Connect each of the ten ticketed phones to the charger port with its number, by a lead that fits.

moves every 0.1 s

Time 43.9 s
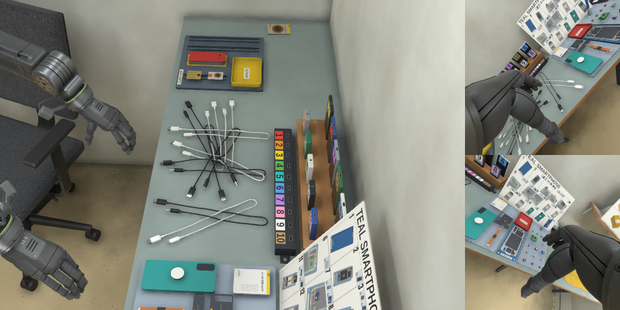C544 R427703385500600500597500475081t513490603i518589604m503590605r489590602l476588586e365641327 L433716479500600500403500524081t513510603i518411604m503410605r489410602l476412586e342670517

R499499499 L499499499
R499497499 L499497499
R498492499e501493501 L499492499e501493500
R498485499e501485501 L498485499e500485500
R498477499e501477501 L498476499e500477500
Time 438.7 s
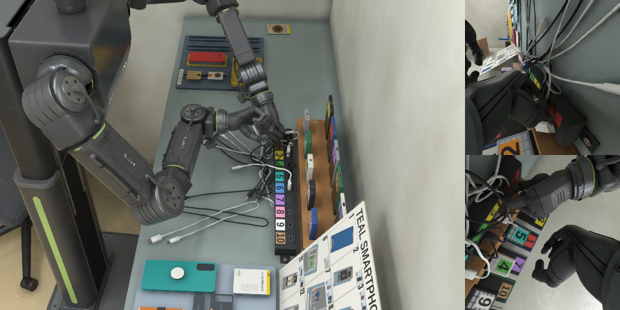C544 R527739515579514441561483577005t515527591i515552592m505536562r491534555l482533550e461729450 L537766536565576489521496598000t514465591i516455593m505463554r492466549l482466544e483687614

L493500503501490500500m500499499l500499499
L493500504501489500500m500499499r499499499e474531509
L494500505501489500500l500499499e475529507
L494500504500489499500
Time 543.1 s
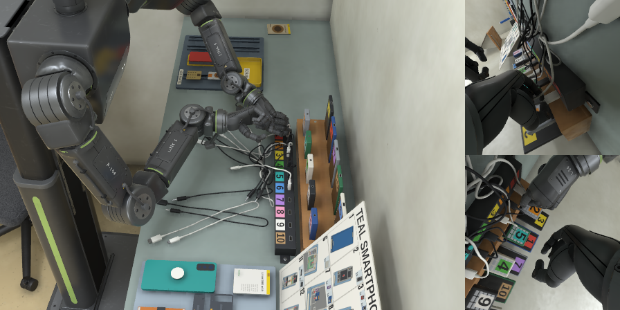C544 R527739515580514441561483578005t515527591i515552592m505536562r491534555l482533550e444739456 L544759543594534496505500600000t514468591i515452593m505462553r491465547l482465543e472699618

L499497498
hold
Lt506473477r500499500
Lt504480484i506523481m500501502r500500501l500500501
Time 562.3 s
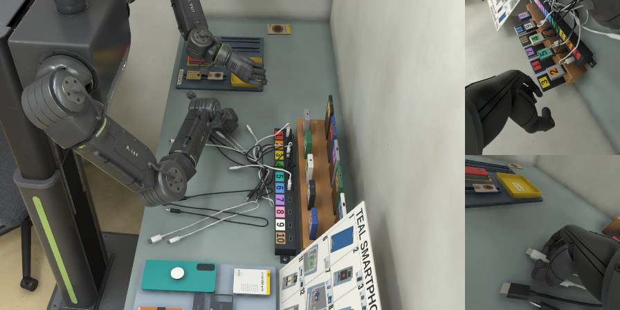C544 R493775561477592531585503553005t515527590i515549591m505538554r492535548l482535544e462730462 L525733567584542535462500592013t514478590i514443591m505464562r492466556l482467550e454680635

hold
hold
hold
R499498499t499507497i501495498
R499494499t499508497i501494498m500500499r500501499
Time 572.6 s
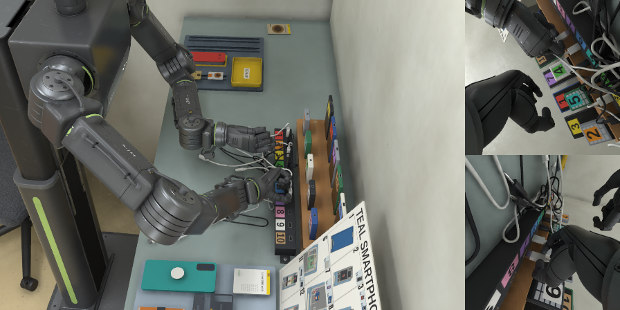C544 R540760483587550498506493600005t515527590i516550592m506538555r492536549l482534544e473690411 L527739512585514551447518583013t514478590i514443591m505464562r492466556l482467550e461734582

R500500501500502500500
R500501500500503500500
R499502500500503500500
R499502500
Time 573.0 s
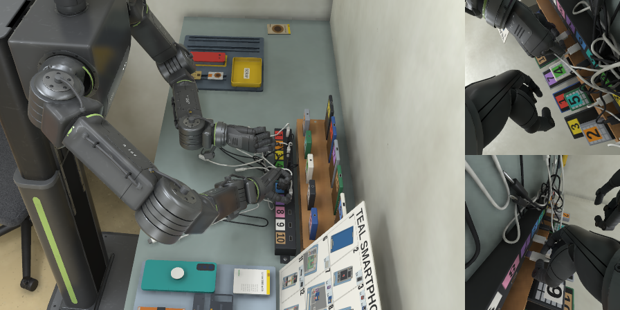C544 R540760483586550496509493599005t515527590i516550592m506538555r492536549l482534544e474690412 L527739512585514551447518583013t514478590i514443591m505464562r492466556l482467550e461734582

R499502500
R499502500
hold
Ri500495498
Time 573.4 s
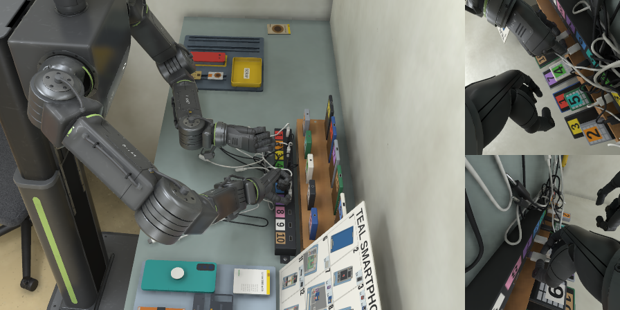C544 R540761483586550495509493599005t515527590i516550592m506538555r492536549l482534544e474691412 L527739512585514551447518583013t514478590i514443591m505464562r492466556l482467550e461734582

Rt500505498i500494497
Rt501506498i501494497m500500499r499500499
Rt501504499i501496498
Ri501495498
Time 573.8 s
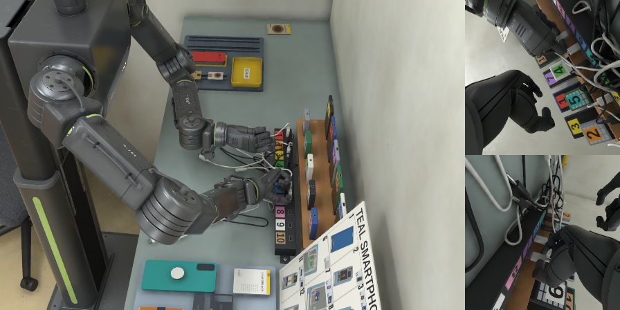C544 R540761483586550495509493599005t514527590i515550592m506538554r491536549l482534544e474691412 L527739512585514551447518583013t514478590i514443591m505464562r492466556l482467550e461734582

Rt501505498i501494497
Rt501511495i502489494m500500501
R500500500500501500500t503519489i504482488r500500501
R500501499t504527482i506476480r501500500
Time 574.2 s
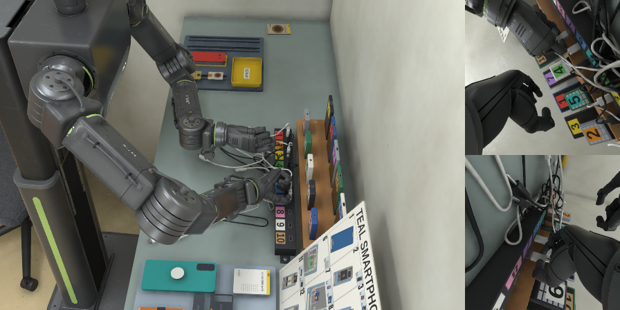C544 R540761483586550495509493599004t515527590i515550592m506538555r491536549l482534544e474691412 L527739512585514551447518583013t514478590i514443591m505464562r492466556l482467550e461734582

R500502499500499500500t505528479i507474477m500500499r500500499l501500499
R499503499500500499500m500500498
R500504499500504499500t505528478e503502504
R500505499500506500500l500501499
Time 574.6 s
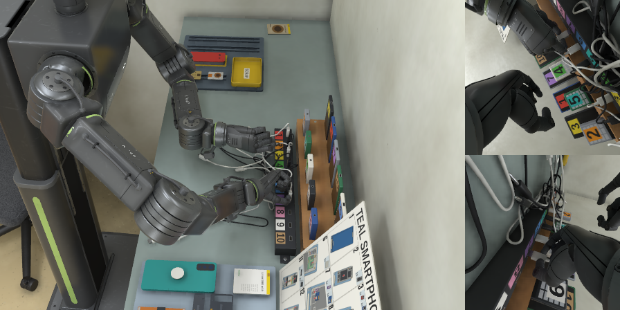C544 R540761483587550495510493599004t515528591i515551592m506538554r491536548l482534543e474691412 L527739512585514551447518583013t514478590i514443591m505464562r492466556l482467550e461734582

R500505499500503500500i507473476r500501499
R499506499500500500500
R499506499
hold
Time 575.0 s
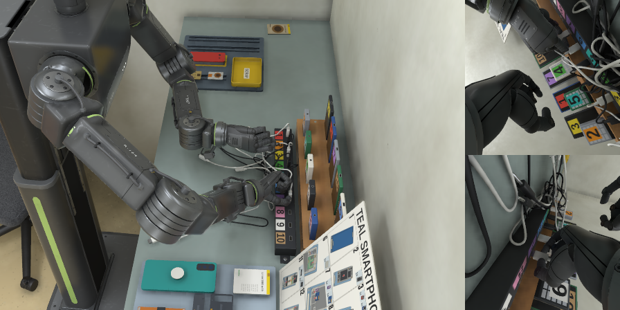C544 R540763482587549493512493599002t513530590i515552592m506538553r491537547l482535543e474692413 L527739512585514551447518583013t514478590i514443591m505464562r492466556l482467550e461734582

R499504499
hold
hold
hold
hold
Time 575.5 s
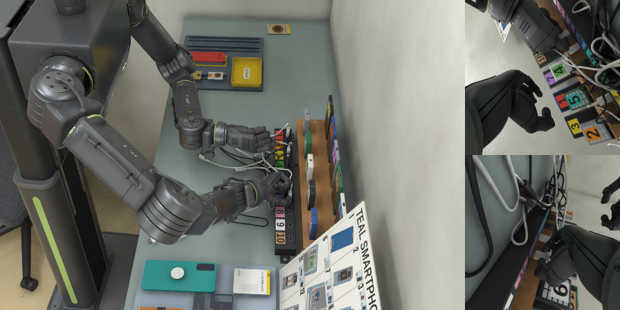C544 R541763482587549493512493599002t513530589i515552592m506538553r491537547l482535543e474692413 L527739512585514551447518583013t514478590i514443591m505464562r492466556l482467550e461734582

hold
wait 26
R499500500
R499499501t506526480
R500498501t504520488i505477484m500500502r500499501l500500501
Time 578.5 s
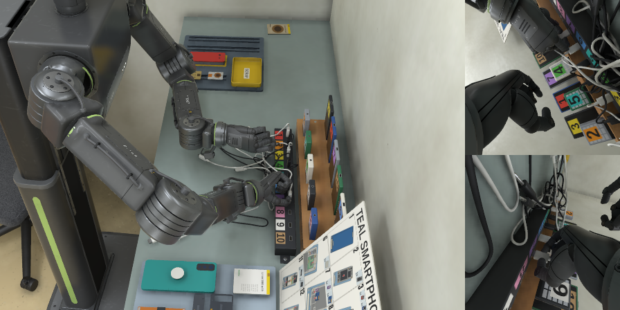C544 R540763482587550493512493599002t513530590i515552592m506538553r491537547l482535543e474692413 L527739512585514551447518583013t514478590i514443591m505464562r492466556l482467550e461734582

Rt503505498i502492495m500500505r500498505l501498504
Rt502494501i500504499l501497505
Rt501492501i499506499m499499507r500499504l501498505
R499500500t501491501i499507500m499500505r500500503
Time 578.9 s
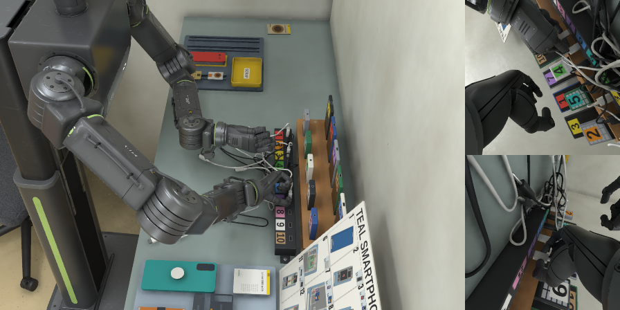C544 R541763482586550493512493599007t514526590i515553591m506537559r491534552l482533547e474692413 L527739512585514551447518583013t514478590i514443591m505464562r492466556l482467550e461734582

Rt500495500i499506500m500499504r500500503l500500502
Ri499505500
R499498502t500501499l500500501
R500495502497498496500t500501500l500500501
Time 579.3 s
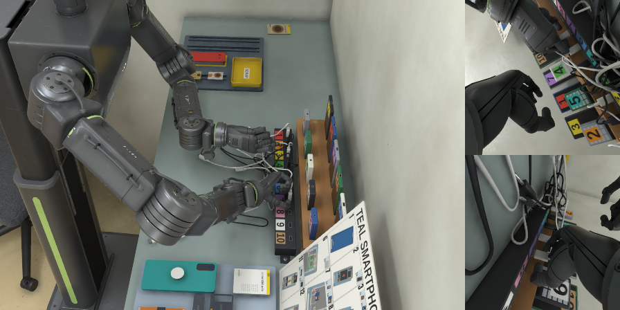C544 R540763482587550493512493599013t515521590i514557591m506536563r491534555l482533549e474692413 L527739512585514551447518583013t514478590i514443591m505464562r492466556l482467550e461734582

R500491503495496491500r500499501
R500489503493494487500i499503501
R499488503493494486500
R499491502495495489500i500499501
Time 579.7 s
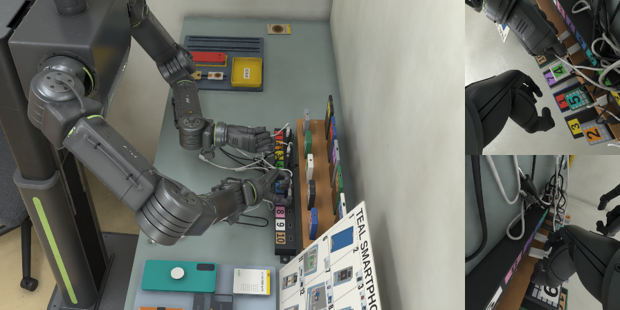C544 R541760483592539495506498600014t514522591i514560591m506536563r492534556l482533550e474692412 L527739512585514552447518583013t514478590i514443591m505464562r492466556l482467550e461734582

Ri500498500
hold
Ri500498500m499501500
hold
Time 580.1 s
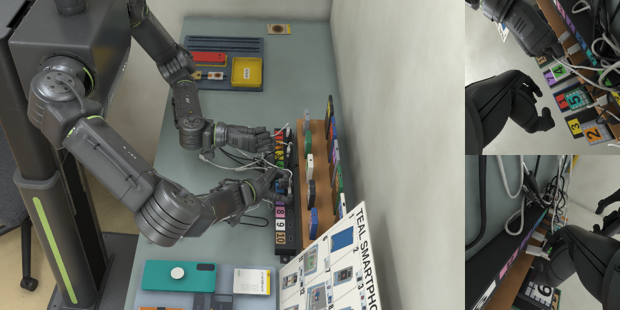C544 R541758483594534497504500600013t515522591i514558592m506536563r492534556l482533550e473692412 L527739512585514551447518583013t514478590i514443591m505464562r492466556l482467550e461734582

hold
hold
hold
hold
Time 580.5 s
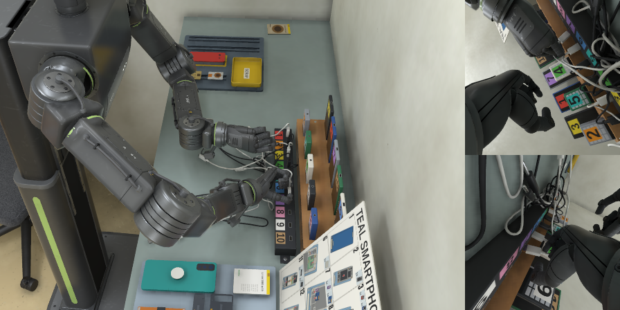C544 R541758483594534497504500600012t515522591i514557592m505537562r492534556l482533550e473692412 L527739512585514551447518583013t514478590i514443591m505464562r492466556l482467550e461734582

hold
Rm501500500
hold
hold
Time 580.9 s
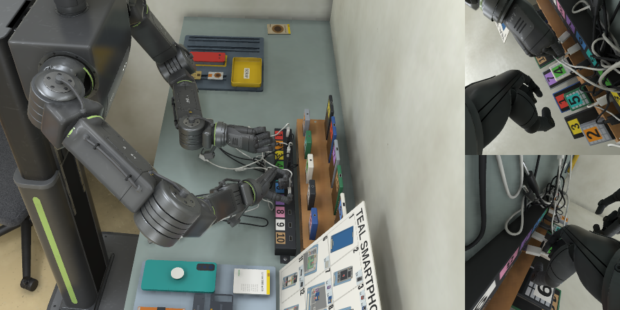C544 R541758483594534497504500600012t515522591i514557592m505537562r492534556l482533550e473692412 L527739512585514551447518583013t514478590i514443591m505464562r492466556l482467550e461734582

hold
hold
R499498500t500502500i500497500
Rt500505500i501495500
Ri501495500
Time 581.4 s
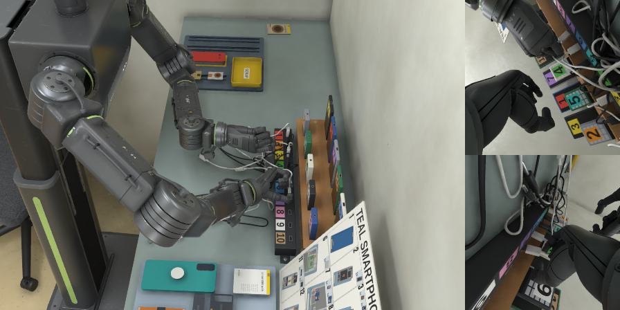C544 R541758483594534497504500600010t515524591i514555592m506537562r492534556l482533550e473692412 L527739512585514551447518583013t514478590i514443591m505464562r492466556l482467550e461734582

Ri500500499
hold
Rt500501500
Rt500502500
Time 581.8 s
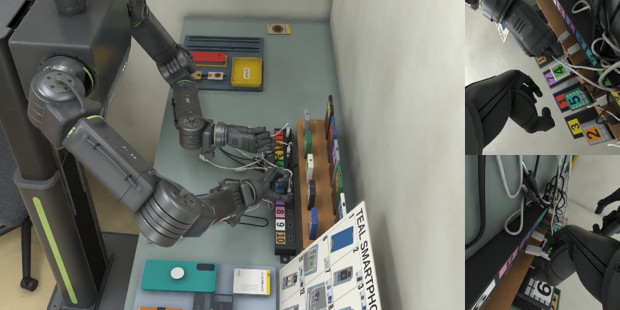C544 R541758483594534497504500600006t515528591i514555591m506537562r492534556l482533550e473692412 L527739512585514551447518583013t514478590i514443591m505464562r492466556l482467550e461734582

Rt500502500
Rt500503500
hold
Rt500502500
Rt500502500
hold
Rt500502499
hold
Rt500502500
Rt500502500
hold
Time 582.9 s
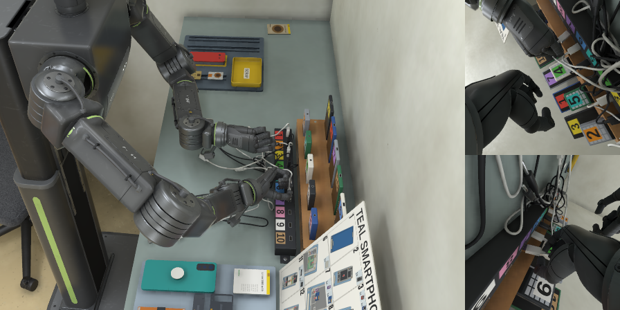C544 R541758483594534497504500600000t515534590i514555591m506537562r492534556l482533550e473692412 L527739512585514551447518583013t514478590i514443591m505464562r492466556l482467550e461734582

Rt500502500
Rt500502500
Rt500502500
Rt500502500
Rt500503500
hold
Rt500503500
hold
Rt501502498i501497499r500500499
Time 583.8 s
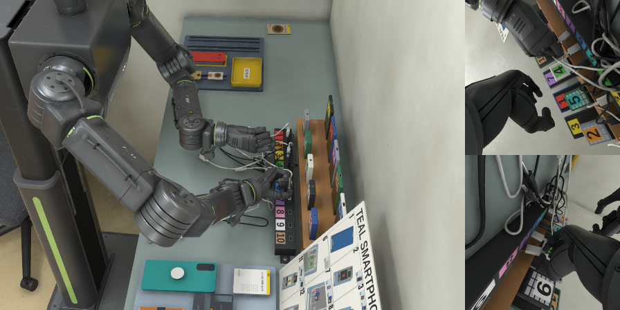C544 R541758483594534497504500600000t514539591i514555591m506537562r492534556l482533550e473692412 L527739512585514551447518583013t514478590i514443591m505464562r492466556l482467550e461734582

Rt501503497i501495498m500500497r500500497l501500498
hold
hold
Rm500500497r500500498l501500498
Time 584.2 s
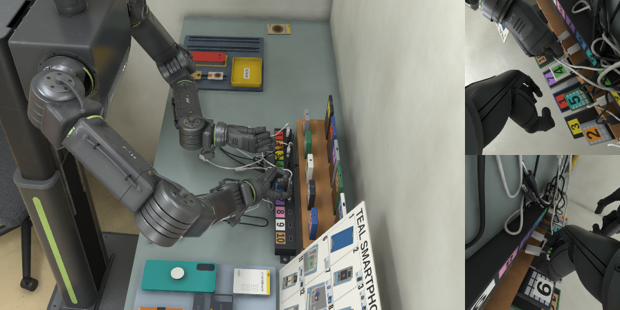C544 R541758483594534497504500600000t515539589i515553590m506537559r492533553l483533548e473692412 L527739512585514551447518583013t514478590i514443591m505464562r492466556l482467550e461734582

Rt501503498i501496499r500500498
R500500499m500500497r500500498l500500498
R500500497t501504498m500500497r500500498l500500498
R501500495i500496499r500500498
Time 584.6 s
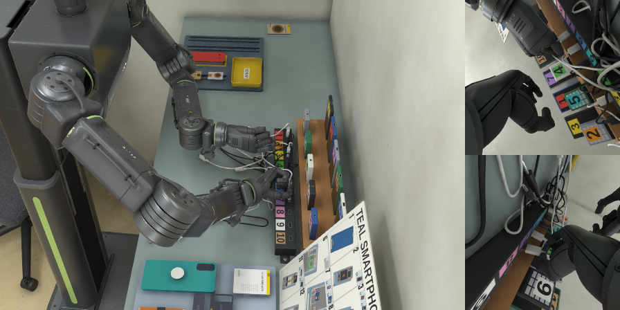C544 R541758482594534497504500600000t515539589i516553591m506537556r492533551l482533546e473692411 L527739512585514551447518583013t514478590i514443591m505464562r492466556l482467550e461734582

R502501495m500500498r500500498l500500498
Rt501504498i500495498m500500498r500501498l500501498
R501502498t501506497i501493497
Rt501507496i501492496m500501498e502499502
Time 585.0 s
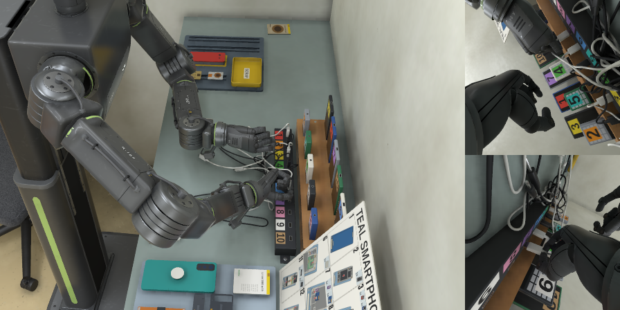C544 R542758481594534497504500600000t515540588i515553591m506537554r492534549l482533544e472692411 L527739512585514551447518583013t514478590i514443591m505464562r492466556l482467550e461734582

Rt502507496i502491496r500501499l500501499
Rt502508496i502491496
Rt503508495i502491495
Rt503509495i502491496r500501499l500501500
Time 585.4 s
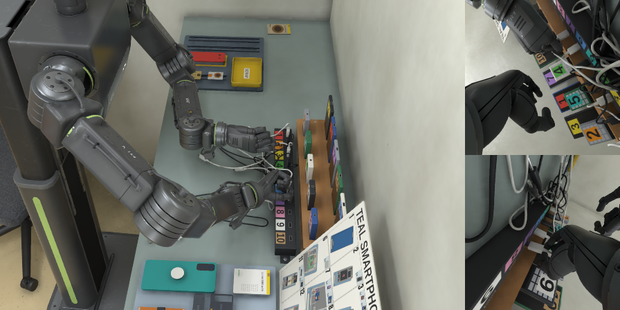C544 R542758481594534497504500600000t514542588i516550590m505538552r492535548l482534543e473691411 L527739512585514551447518583013t514478590i514443591m505464562r492466556l482467550e461734582

hold
Rt502507495i501491496m500500501r500501500
R498499500t501500498i500494498m500499504r500499503l501498502
R498499499t500489501i499498500m500497507r500498507l501498505
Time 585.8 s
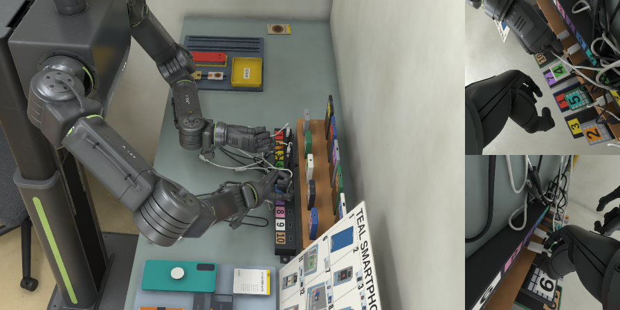C544 R542758481594534497504500600000t514542589i517550590m505538553r492536547l482535543e473691411 L527739512585514551447518583013t514478590i514443591m505464562r492466556l482467550e461734582

R497498499t500487502i499501502m500499506
Rt500489502i499501501m500500507
R497498500i499501500m500502507r500500503
Rm500502507l500500501
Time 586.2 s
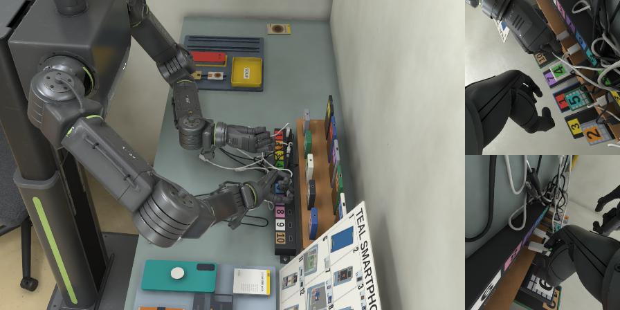C544 R541758481594534497504500600001t514530590i515552593m505536560r492534554l482533548e473691411 L527739512585514551447518583013t514478590i514443591m505464562r492466556l482467550e461734582

Ri500498499l500500501
Rm499501503l500500501
Ri500496498l500500501
Rl500500501
